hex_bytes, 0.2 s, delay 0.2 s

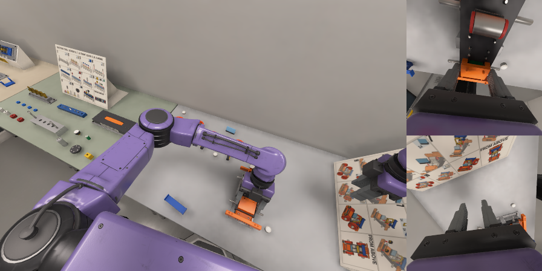R 462 461 157, 0 100 0, -57 0 -82, 34. L 161 588 149, -14 94 -31, 91 0 -41, 65. Base. Camera 1523, 0 79 62, 100 0 0

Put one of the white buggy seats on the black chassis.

800800800800800800A347705E47647718066824EF800800800
